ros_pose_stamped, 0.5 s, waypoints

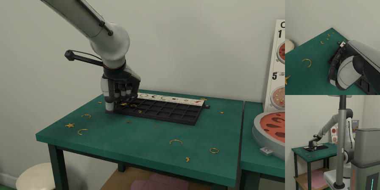R 584 165 869, -3 11 -99, 92 38 1, 0, tips 24 54 154, 26 76 156, 9 63 93, -14 59 83, -31 58 75. Base. Camera 16 -345 1198, 78 53 -34, 56 -83 -2
pose: {position: {x: 0.5837, y: 0.1650, z: 0.8686}, orientation: {x: -0.553, y: -0.831, z: -0.037, w: 0.045}}
gripper: {position: 0.0000}
thumb: {thumb_x: 0.0243, thumb_y: 0.0543, thumb_z: 0.1540}
index: {index_x: 0.0263, index_y: 0.0763, index_z: 0.1564}
middle: {middle_x: 0.0093, middle_y: 0.0625, middle_z: 0.0927}
ring: {ring_x: -0.0144, ring_y: 0.0593, ring_z: 0.0827}
little: {little_x: -0.0306, little_y: 0.0580, little_z: 0.0751}
base: {forward: 0.0000, left: 0.0000, turn_left: 0.000}

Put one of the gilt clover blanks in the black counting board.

pose: {position: {x: 0.6089, y: 0.0195, z: 0.8691}, orientation: {x: -0.568, y: -0.822, z: -0.029, w: 0.036}}
thumb: {thumb_x: 0.0245, thumb_y: 0.0562, thumb_z: 0.1531}
index: {index_x: 0.0263, index_y: 0.0739, index_z: 0.1553}
middle: {middle_x: 0.0092, middle_y: 0.0624, middle_z: 0.0927}
ring: {ring_x: -0.0147, ring_y: 0.0596, ring_z: 0.0823}
little: {little_x: -0.0299, little_y: 0.0577, little_z: 0.0754}
